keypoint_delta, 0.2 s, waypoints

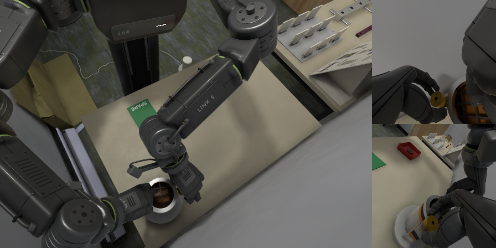R -62 554 46, 0 100 0, 86 0 52, 30, tips 12 18 104, 20 61 105, 5 61 105, -8 34 55, -18 32 50. L 48 554 69, 0 100 0, -72 0 70, 30, tips 13 -18 104, 20 -61 105, 5 -61 106, -8 -34 55, -18 -33 50. Base. Camera 722, 9 90 42, 99 -10 0

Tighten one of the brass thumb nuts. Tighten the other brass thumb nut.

R500500500507500504493500496t500504500i500496500m500495500r500500499l501500499 L500500500507500494494500507t500496500i500505500m500506500r500500500l500500500 B500500500
